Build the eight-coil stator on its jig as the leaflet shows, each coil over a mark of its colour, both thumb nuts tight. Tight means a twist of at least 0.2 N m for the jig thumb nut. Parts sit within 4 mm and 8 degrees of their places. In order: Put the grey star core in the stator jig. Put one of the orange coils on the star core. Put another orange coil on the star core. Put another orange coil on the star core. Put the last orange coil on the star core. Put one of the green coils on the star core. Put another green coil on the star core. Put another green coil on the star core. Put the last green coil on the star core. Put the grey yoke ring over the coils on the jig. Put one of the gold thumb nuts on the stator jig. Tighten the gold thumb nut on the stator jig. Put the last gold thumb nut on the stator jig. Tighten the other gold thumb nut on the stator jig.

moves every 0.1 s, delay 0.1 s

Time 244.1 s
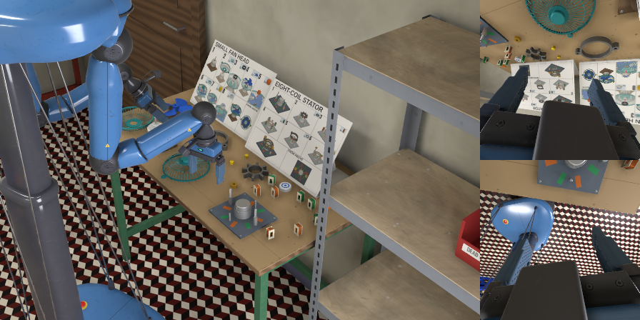C535 R470794651501600500584499445094e397761630 L430792743562578509485501599094e327762697

hold
B501496496
B503486485
B506473470
B508461457
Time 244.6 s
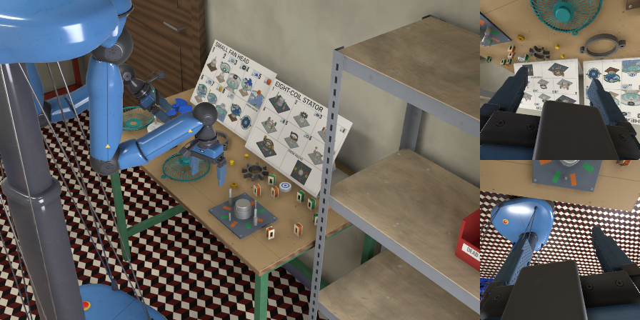C535 R472793647501600500582499443094e399761628 L435792740563577506488502599094e330762696

B509451447
B510446442
B510446441
B509449444
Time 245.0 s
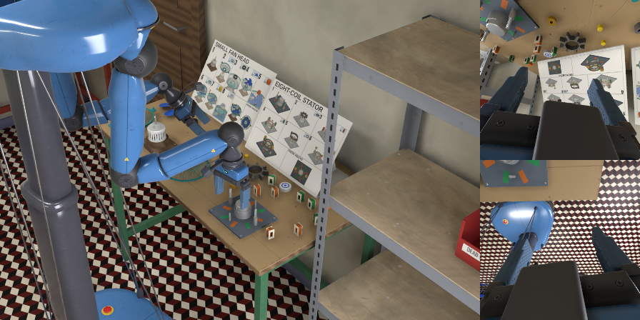C535 R493794618500600500572500430094e414761613 L472792715563578496505501600094e357762691

B508456452
B507467463
B504480476
B502492490
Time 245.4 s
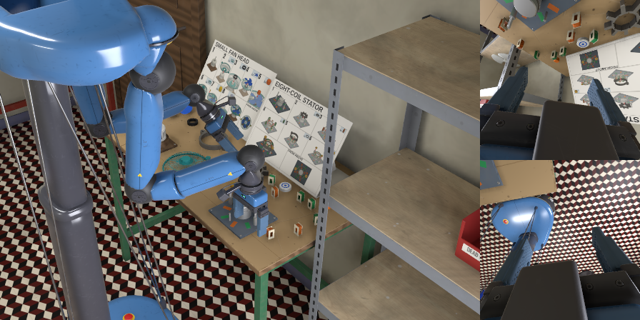C535 R504794591500600500562500421094e427761597 L496792691561578488518501598094e381762682

hold
hold
hold
hold
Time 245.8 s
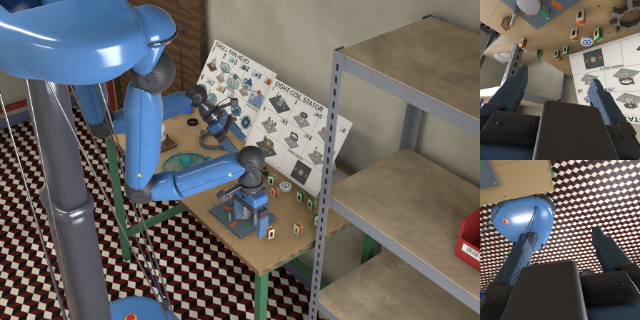C535 R503794591501600500561499421094e428761595 L496792691562578487519501598094e384762681

hold
hold
hold
hold
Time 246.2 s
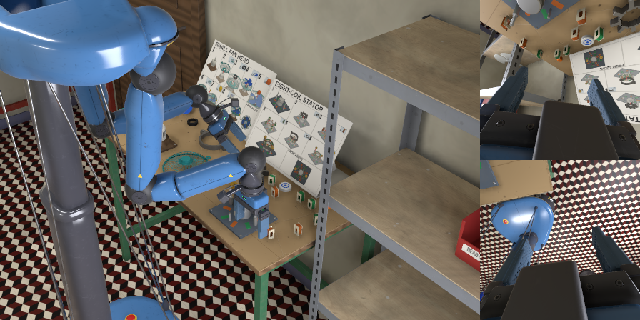C535 R504794590501600500561500421094e428761595 L497792690562578488519501598094e384762681

hold
R499502501 L499502501
R500509499e500509500 L500508499e500509500
R501517499e501518500 L501517499e500518500
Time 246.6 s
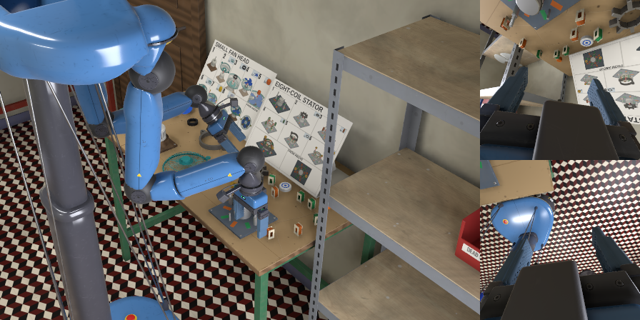C535 R503795591501600500561499421094e428761595 L497793691562578487519501598094e384762681

R501523499e500522500 L501523499e500522500
R500526500e498521500 L500526500e499521500
R499524501e498520500 L499525501e499521500
R499520501e500520500 L499521501e500520500
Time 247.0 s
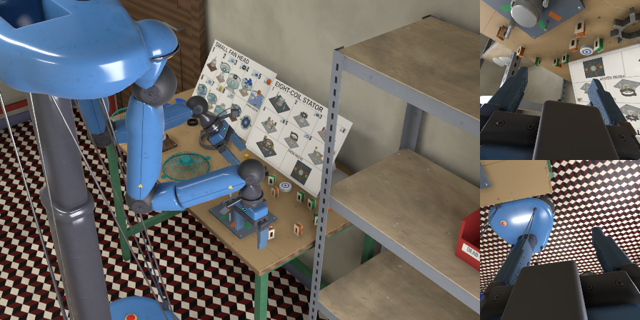C535 R504805591500600500561500421094e427769595 L497804690562578487519501598094e384770681

R500518500e501520500 L500518500e500520500
R500519499e501520500 L500518499e500520500
R501517499e501520500 L500516499e500520500
R500510500e502517500 L500510500e501517500
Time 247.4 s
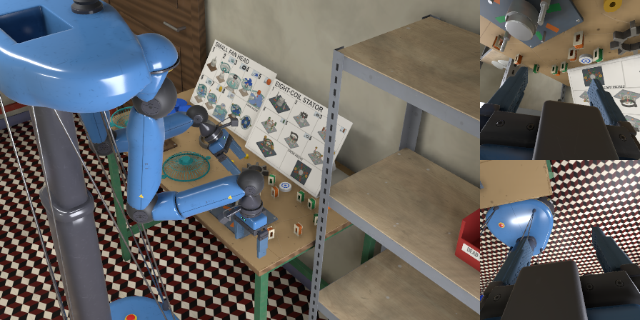C535 R503814591501600500561499421094e427778595 L497812690562578487519501598094e384779681

hold
hold
hold
hold
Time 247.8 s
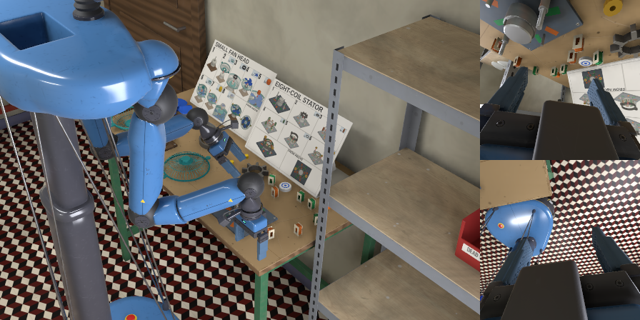C535 R504815591501600500561499421094e428783595 L497814691562578487519501598094e384783681

hold
R508502500502500498500 L500501500500503501460
R517503501504500495500 L499503501501506503460
R530505501507500491500 L499504503501510505460
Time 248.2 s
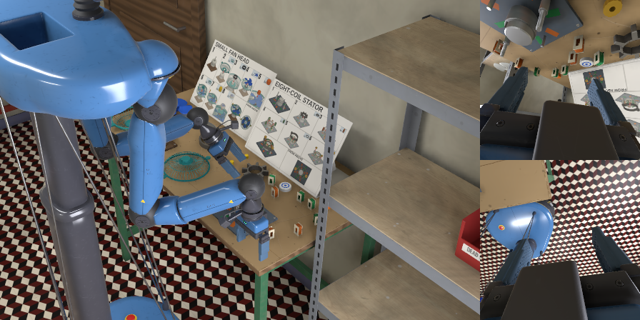C535 R506816591503600502561500421094e428783595 L497814691560578486522501598094e384783681

R541507501510500487500 L499506504502514507500
R547508501511500486500 L498507505503516508500
R549508502511500485500 L498507505504516509500
R548507502511500485500 L498506505504516508460
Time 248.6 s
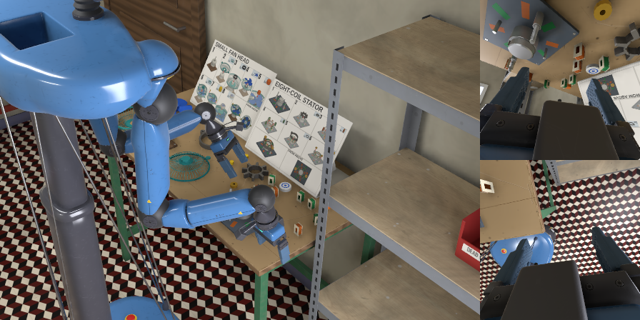C535 R524819592521596516561500421094e435783596 L496817692548585477542501591083e391782684

R545506501511500486500 L498506505504516508460
R534504500508500489500 L497506506505517508462
R521502500505501492500 L497506507506517507500
R510501500 L497506507506516506500
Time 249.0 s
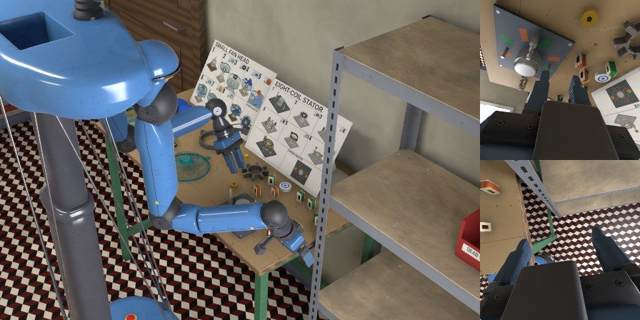C535 R541822592537588529561500421094e442784594 L495820695531591474563501577026e400780687

R503500500501500498500 L497506507506516506500
L498506507507517506500
R499500501500500500500 L499506507507517506500
L499506507507516505500
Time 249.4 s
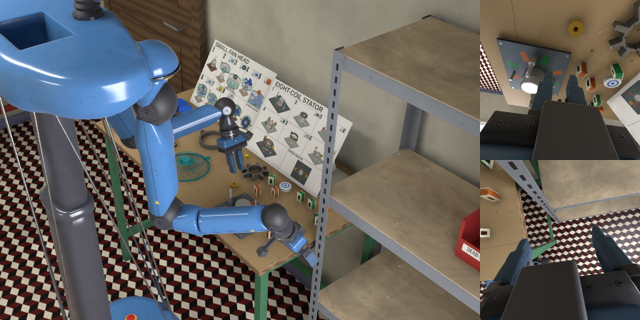C535 R543822592540586531561500421094e443784594 L494822698516596477581501559023e408778689

R500500500 L498505507508516504500
L498505508509516504500
L499506508508516503500
L499506508508517503500
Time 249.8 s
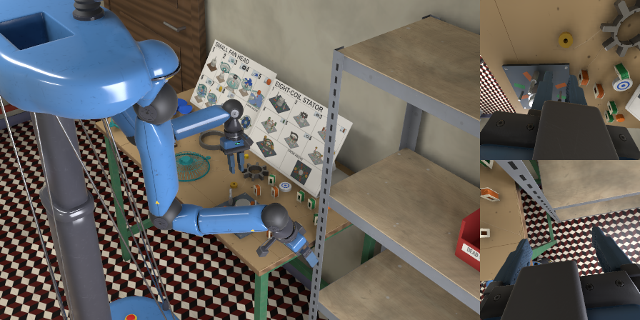C535 R543822592540587530561500421094e443784594 L493825701505599486593501537023e413775689

L499505508509517502500
L500505509509516502500
L500505509509516501500
L500505508509517500500
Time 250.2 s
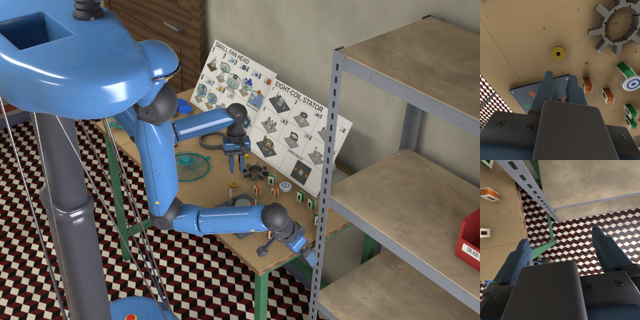C535 R543822592540587530561500421094e443784594 L493828705499600499599501513023e416774689

L500505508509517500500
L500505509509516500500
L501505508509516499500
L502505508509517498500
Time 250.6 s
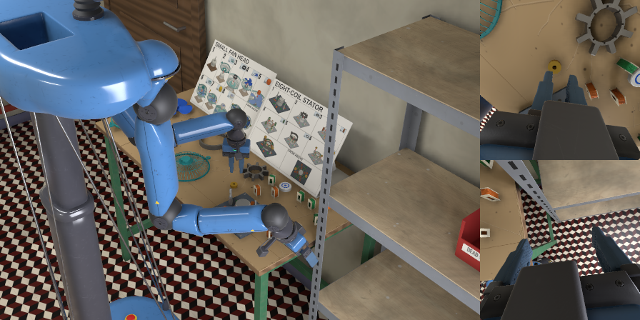C535 R543822592540587530561500421094e443784594 L493830709501599512599501487023e415775687

L502505508508517497500
L502505508508516497500
L502505508508516497500
L502504508508516496500
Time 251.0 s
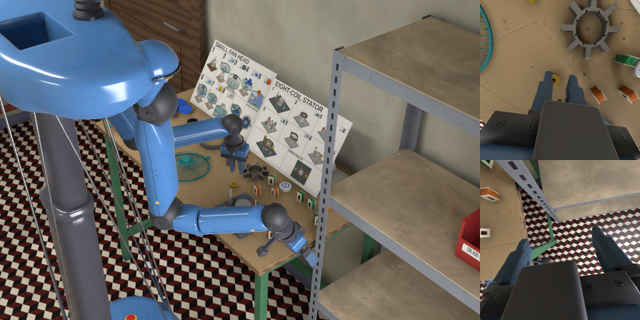C535 R543822592540587530561500421094e443784594 L495832713509597524593500462023e411777686

L502504508508516495500
L503504507508517495500
L503504507507517495500
L502505507507516494500
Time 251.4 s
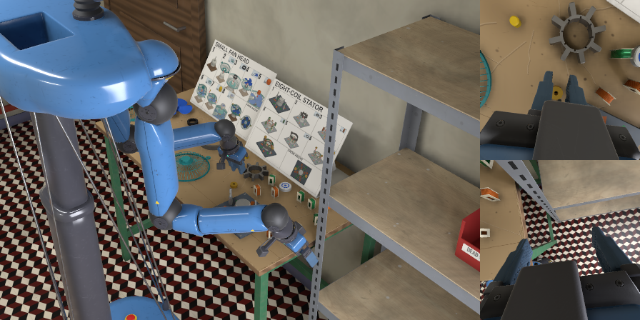C535 R543822592540587531561500421094e443784594 L496834716523592531580500440023e404779684

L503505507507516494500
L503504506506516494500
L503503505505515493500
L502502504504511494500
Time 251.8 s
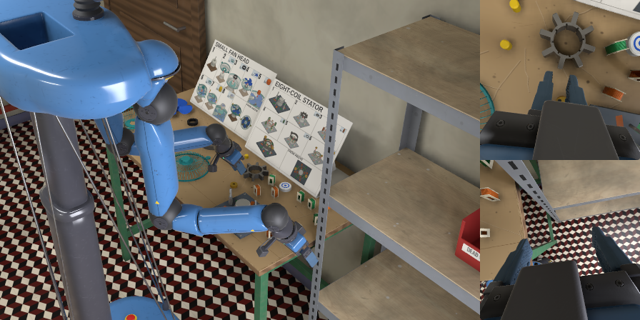C535 R543822592540587531561500421094e443784594 L497836719539587532563500422023e397781684

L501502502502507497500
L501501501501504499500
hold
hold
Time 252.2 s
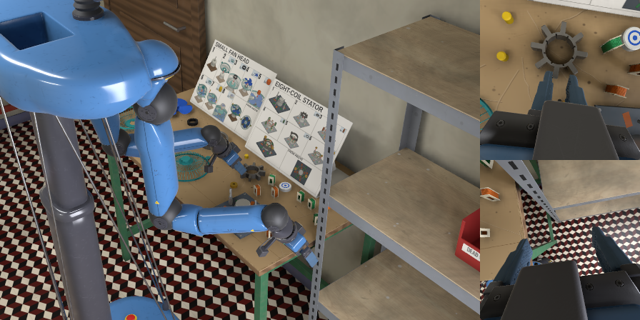C535 R543822592540587530561500421094e443784594 L498837720545584530555501416023e393782684

hold
L499500500
L497498499
L493493499500499500500
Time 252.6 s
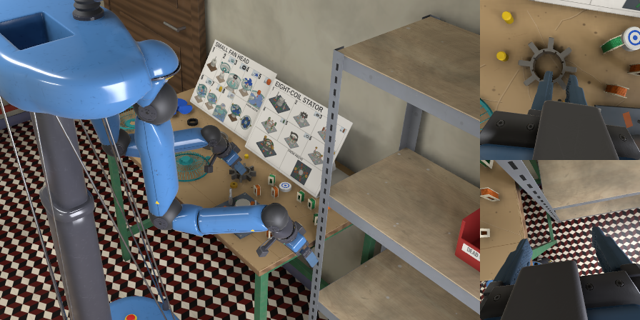C535 R543822592540587530561500421094e443784594 L497837720545584530555500416023e393782684

L485492497500498500500
L473496495499497500500
L471502495499497500500
L481508497
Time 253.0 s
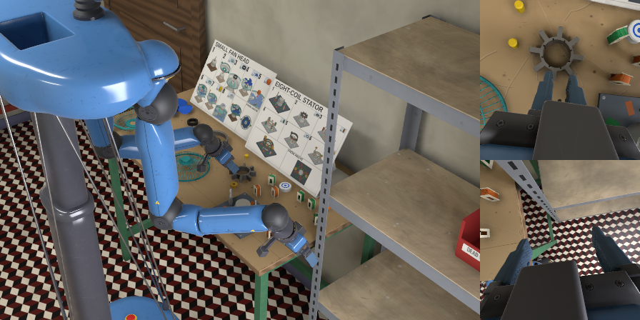C535 R543822592540587531561500421094e443784594 L489835718544584531558500418023e387783682

L492509498500499500500
L498506499
hold
hold
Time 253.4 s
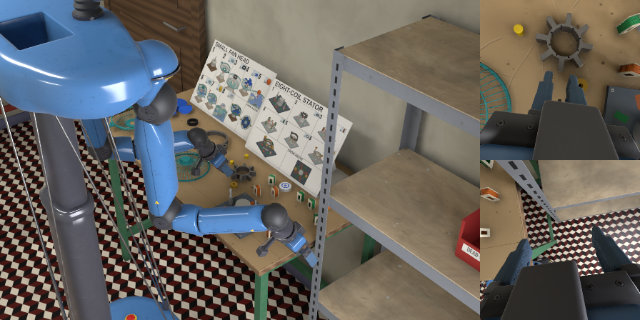C535 R543822592540587530561500421094e443784594 L485838717544584531559500419023e382784681

hold
hold
L502503503501500499500
L505508505
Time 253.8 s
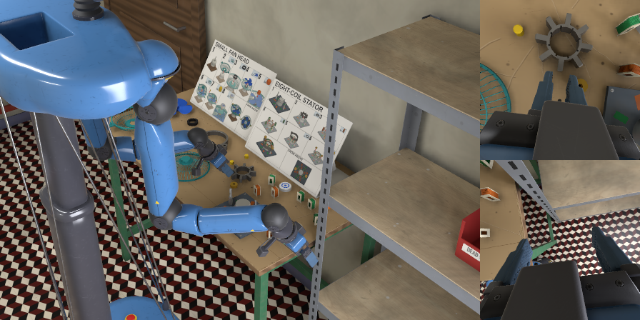C535 R543822592540587531561500421094e443784594 L486838717544584532559500419023e382784681

L508513506
L509516507
L507514506
L505509504
